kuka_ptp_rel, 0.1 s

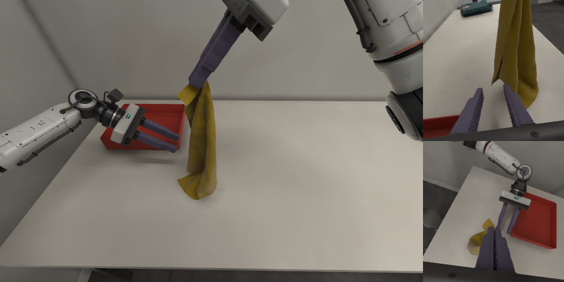R joints 91 16 -48 83 -81 100 -28, 462 28 1160, 0 57 -82, 98 15 10, 2. L joints 61 46 -61 78 -58 70 -72, 530 122 915, -1 -83 -56, -100 0 1, 42. Torso joints 331. Base. Head 0 45. Camera 151 0 1303, 71 0 -71, 0 -100 0

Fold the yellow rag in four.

R: PTP_REL {A1 0.00, A2 -0.02, A3 -0.01, A4 -0.05, A5 -0.01, A6 0.00, A7 -0.03}
R: GRIP(5.0)
L: PTP_REL {A1 -1.03, A2 -0.90, A3 0.60, A4 -1.27, A5 1.11, A6 -0.40, A7 -1.55}
